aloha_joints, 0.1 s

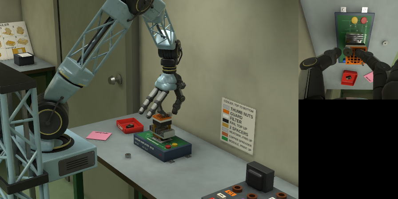R joints 29 33 47 110 -32 50 -140, 664 78 184, 0 0 -100, -100 9 0, 33, tips 0 -29 176, 30 124 157, 0 27 178, -30 125 157. Torso joints 546. Camera -611 -1433 896, 58 75 -32, 79 -61 0
[0.507, 0.584, 0.825, 1.920, -0.555, 0.877, -2.444, 0.22, 0.000, -0.029, 0.176, 0.030, 0.124, 0.157, 0.000, 0.027, 0.178, -0.030, 0.125, 0.157, 0.546]

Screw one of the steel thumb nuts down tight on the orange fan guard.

[0.551, 0.615, 0.891, 1.920, -0.611, 0.898, -2.686, 0.14, 0.000, -0.023, 0.176, 0.030, 0.124, 0.158, 0.000, 0.020, 0.178, -0.030, 0.125, 0.157, 0.546]
